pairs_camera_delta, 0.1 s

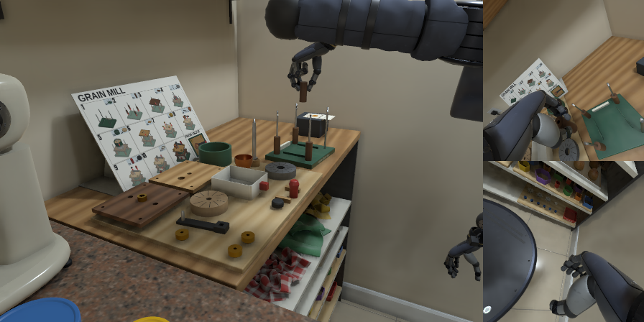R 791 405 1224, 25 97 6, -60 11 79, 60, tips 15 9 125, 21 84 126, 4 85 125, -12 85 122, -28 87 109. L 191 -226 1048, -4 94 35, 88 20 -44, 11, tips 15 -33 124, 24 -56 124, 6 -62 125, -11 -43 56, -22 -42 51. Camera 1308, -1 -94 -35

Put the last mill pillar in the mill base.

R: position x=+0 y=+0 z=+0 grip=-1 thumb thumb_x=+0 thumb_y=+0 thumb_z=+0 index index_x=+0 index_y=-1 index_z=+0 middle middle_x=+0 middle_y=-1 middle_z=+0 ring ring_x=+0 ring_y=+0 ring_z=+0 little little_x=+0 little_y=+0 little_z=+0 | L: position x=+38 y=-22 z=+28 rotation rx=+0.1 ry=+6.3 rz=+1.8 grip=-11 thumb thumb_x=+0 thumb_y=-10 thumb_z=-3 index index_x=+0 index_y=+0 index_z=-1 middle middle_x=+0 middle_y=+9 middle_z=-4 ring ring_x=+0 ring_y=+0 ring_z=+0 little little_x=+0 little_y=+0 little_z=+0
